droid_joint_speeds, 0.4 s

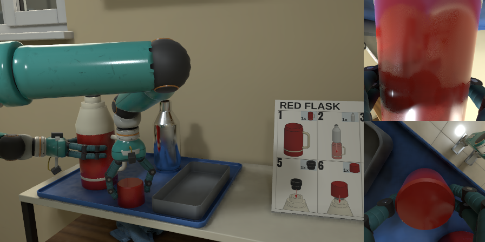R joints 70 83 -79 118 83 -67 -77, 377 -318 38, 0 1 -100, -64 77 1, 71, tips 0 -44 145, 12 44 146, -12 43 146. L joints 60 24 -78 108 -29 -52 -6, 452 -162 125, 72 -68 -14, 69 73 1, 104, tips 0 61 146, 12 -60 147, -12 -59 147. Torso joints 474. Base. Camera -357 -782 431, 90 38 -23, 38 -92 -3

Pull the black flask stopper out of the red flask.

[0.16, 0.14, 0.13, 0.11, 0.23, -0.19, -0.02, 0.31, 0.000, -0.019, 0.000, 0.000, 0.015, 0.000, 0.000, 0.015, 0.000, 0.00, 0.00, 0.00, 0.00, 0.00, 0.00, 0.00, 0.30, 0.000, 0.000, 0.000, 0.000, 0.000, 0.000, 0.000, 0.000, 0.000, 0.000, 0.000, 0.000, 0.000]
